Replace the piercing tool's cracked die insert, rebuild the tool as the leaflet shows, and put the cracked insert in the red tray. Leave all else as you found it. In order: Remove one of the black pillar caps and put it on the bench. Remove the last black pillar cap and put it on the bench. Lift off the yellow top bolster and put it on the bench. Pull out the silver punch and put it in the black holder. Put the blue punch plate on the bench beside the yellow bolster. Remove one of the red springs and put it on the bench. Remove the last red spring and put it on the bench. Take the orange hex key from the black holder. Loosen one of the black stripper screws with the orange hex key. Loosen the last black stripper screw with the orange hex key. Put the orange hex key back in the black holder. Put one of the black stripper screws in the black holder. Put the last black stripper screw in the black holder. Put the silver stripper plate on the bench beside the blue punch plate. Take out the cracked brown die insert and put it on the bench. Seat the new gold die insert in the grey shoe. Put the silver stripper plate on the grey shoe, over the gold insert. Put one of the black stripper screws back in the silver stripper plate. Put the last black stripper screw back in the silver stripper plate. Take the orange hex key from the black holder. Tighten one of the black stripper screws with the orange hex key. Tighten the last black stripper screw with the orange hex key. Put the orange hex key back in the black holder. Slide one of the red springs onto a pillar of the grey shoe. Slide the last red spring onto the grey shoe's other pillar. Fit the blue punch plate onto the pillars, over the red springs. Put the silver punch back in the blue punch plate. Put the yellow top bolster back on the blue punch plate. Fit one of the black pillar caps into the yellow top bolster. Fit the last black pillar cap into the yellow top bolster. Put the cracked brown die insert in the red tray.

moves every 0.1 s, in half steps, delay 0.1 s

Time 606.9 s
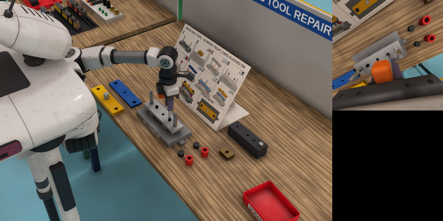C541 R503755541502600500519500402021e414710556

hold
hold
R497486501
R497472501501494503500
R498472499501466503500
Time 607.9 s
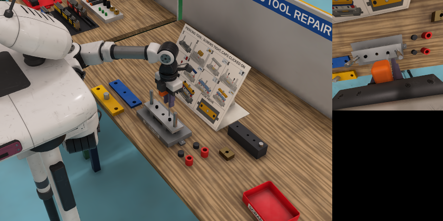C541 R502749541501600500576500435021e414701554

R501492498498380499500
R500492500498380499500
R502494501500380500500
R503494499500380500500
R503498499500380500500
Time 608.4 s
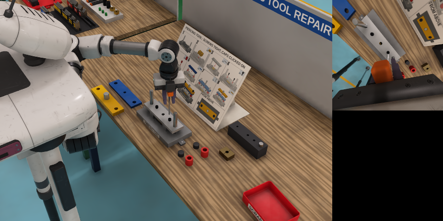C541 R503748541500600501594500535021e414691552

R500498500499380497500
R499500502499380497500e499488494
R500500500498382499500
R502500501498382499500e506506502
R502498501500380500500e504500501
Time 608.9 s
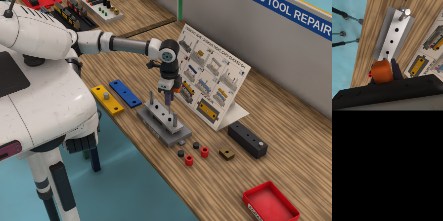C541 R503747541500600500517500599021e414687551

R500498500500380500500e501496498
R500500500500380500500e502502501
R500500500500380500500
R500500500498380499500e501508503
R499500502500380500500e497504501
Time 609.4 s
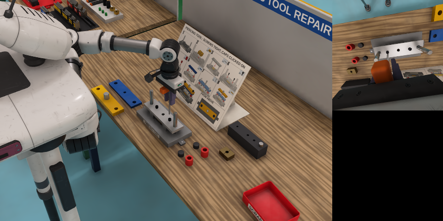C541 R503747541500600500429500571021e414687551

R499500502498380499500e498500499
R499500502500380500500e498500499
R500498500500382500500
R500500500500392500500e499506502
R500498500500408500500e497512505
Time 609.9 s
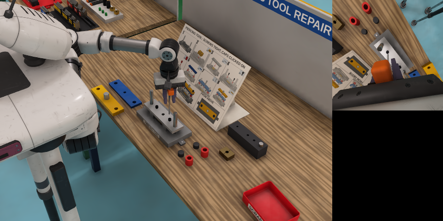C541 R503747541500600500407500465021e413686550

R498500499498444499500
hold
R500500500500496500500
hold
hold
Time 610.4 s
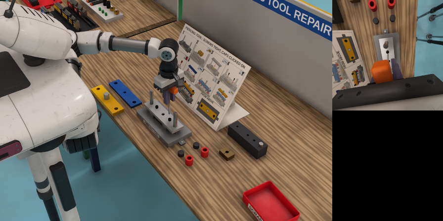C541 R503747541501600499424500435021e413688551

hold
hold
R500514500500496500500
R500530500500494500500
R500534500
R500526500501498498500
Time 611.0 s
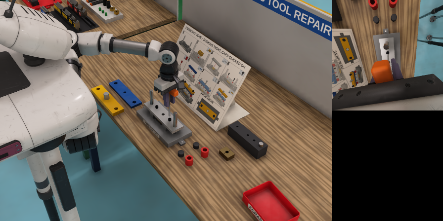C541 R503751541501600499425500433021e413689551

R500518500
R500516500
hold
R499504502500506500500
R500504500502534501500
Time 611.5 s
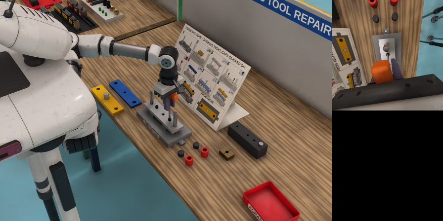C541 R503755541502600500425501434021e413691552

R500504500502570501500
R500504500502598501500
R500504500499614502500
R500504500502620501500
R500504500502622501500
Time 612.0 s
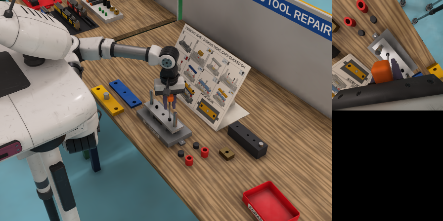C541 R503755541501600499400501499021e413695553

R498504499500622500500e504536508
R498504499499622502500
R498504499500620500500
R498504499500620500500
R498504499501622503500
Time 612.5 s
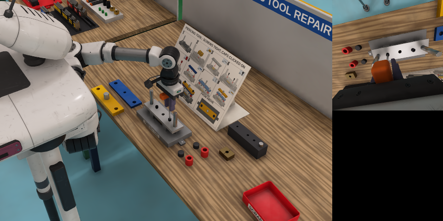C541 R503755541501600500450501586021e414702555

R498504499501622503500
R498504499501622503500
R496504499499622502500
R496504499499622502500
R496504499501622503500e498496499
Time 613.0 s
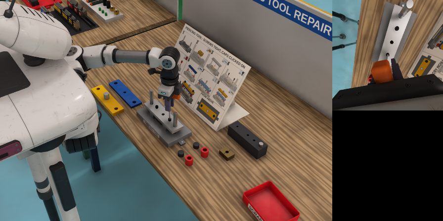C541 R503755541500600501551499586021e415707556

R497504501501622503500
R497504501501622503500e500500500
R497504501501622503500
R497504501501622503500
R497504501501622503500
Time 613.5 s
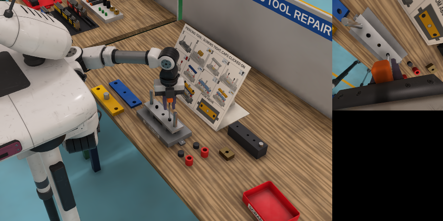C541 R503755541501600502600499498021e415708556

R497504501501622503500e497486498
R497504501501620503500
R497504501501618503500
R499504502501610503500
R499504502501594503500
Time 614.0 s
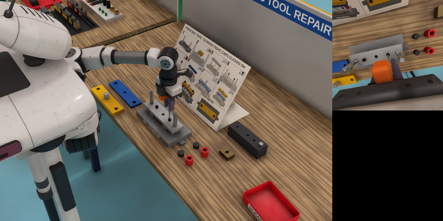C541 R503755541502600501540500409021e414710556

R497504501501558503500
hold
hold
hold
R497488501
R497472501499496502500
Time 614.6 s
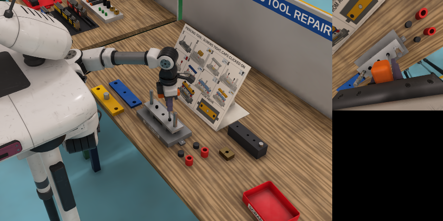C541 R503755541502600501516501401021e414711556

R497470501499466502500
R498482499500430500500
R501492498500402500500
R500494500500388500500
R500492500498382499500
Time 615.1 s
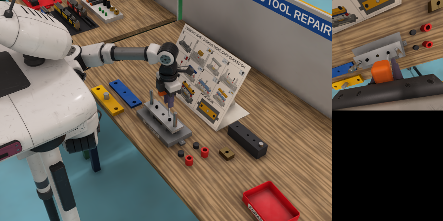C541 R502750541501600501563501422021e415704555

R499490497498380499500
R501490498498380499500
R501492498500380500500
R500494500500380500500
R501494498498382499500
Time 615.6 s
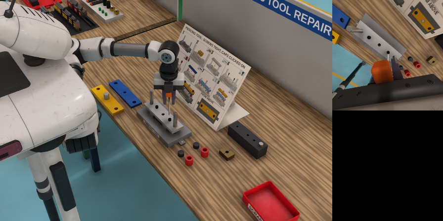C541 R502748541500600501599500516021e414695553

R503496499498382499500
R502498501500380500500
R502500501500380500500
R500500500498380499500e499486494
R500500500498380499500e497496498
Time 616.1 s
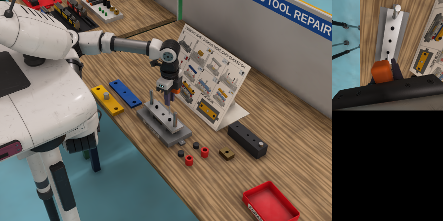C541 R503748541499600500545500590021e414687551

R502500501500380500500e498496499
R502500501500380500500e502502501
R502500501500382500500
R500500500500382500500e499508502
R499498502500380500500e498502499
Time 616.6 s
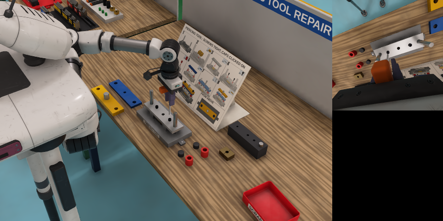C541 R503748541500600499436501577021e414687551

R500500500500380500500e497502501
R501498503500380500500e497500501
R500500500500380500500e497494498
R499500502500382500500e497504501
R499500502500392500500
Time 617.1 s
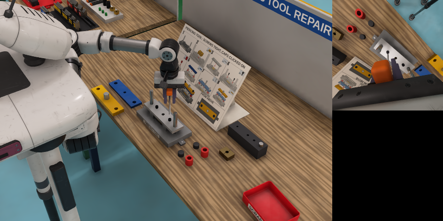C541 R503748541501600499400501493021e413687551

R500500500498410499500e496490495
R500500500500444500500
hold
R500500500500496500500
hold
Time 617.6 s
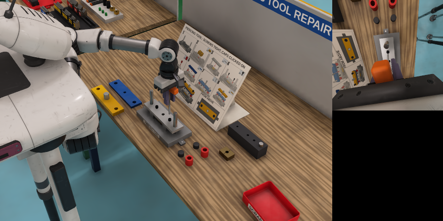C541 R503748541501600500424501435021e413685550

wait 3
R498514499500498500500
R498528499500496500500
R498532499
R500526500
R500520500
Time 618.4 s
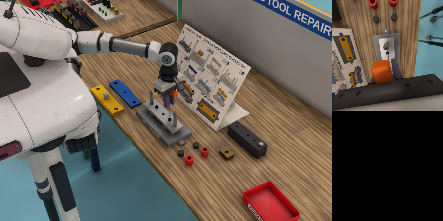C541 R502753541501600500426501433021e413687550

R500514500
R500508500
R500504500500504500500
R500502500500534500500
R500502500500570500500
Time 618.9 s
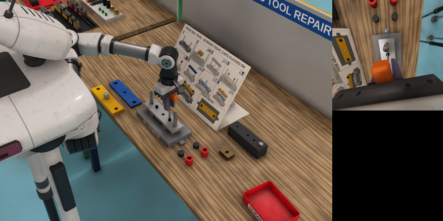C541 R503755541502600500425501434021e413688551

R500504500502598501500
R500504500502614501500
R500504500502620501500e504540512
R499504497499622502500
R499504497499622502500
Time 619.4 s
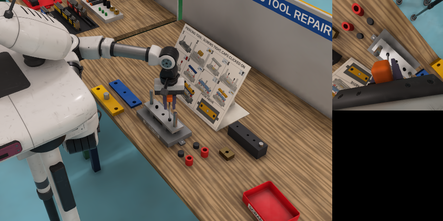C541 R503755541501600500402501520021e414696553

R499504497500622500500
R499504497500622500500
R498504499499622502500
R497504498499622502500
R497504498499622502500
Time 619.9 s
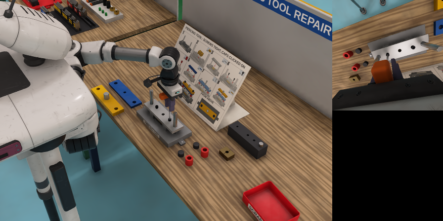C541 R503755541500600500470500595021e414703555

R497504498499622502500
R497504498501622503500
R497504498501622503500
R497504498501622503500e502528504
R498504499498620503500
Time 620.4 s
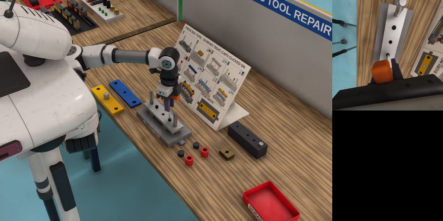C541 R503755541500600501560499580021e415707555

R497504501499620504500e498488499
R497504501499622504500
R496504499501622503500
R497504501501622503500
R497504501499622502500
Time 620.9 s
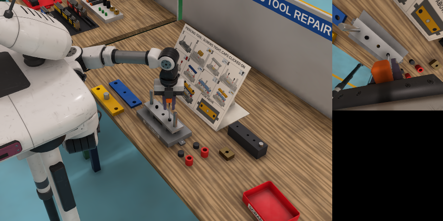C541 R502755541501600502599499487021e415708556

R497504501501622503500
R498504499501620503500e497482498
R500504500501610503500
R499504502501594503500
R497504501501558503500
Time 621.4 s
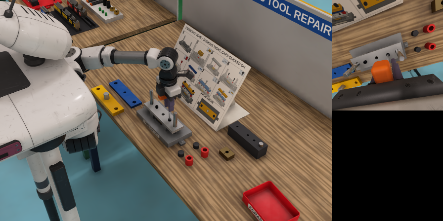C541 R502755541502600501533501405021e414709556

hold
hold
hold
R497486501
R497472501498496503500
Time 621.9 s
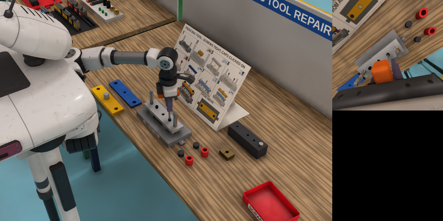C541 R502755541503600501516501401021e414709556

R498472499499466502500
R501484498500430500500
R501492498500402500500
R500492500498388499500
R498490499498382499500
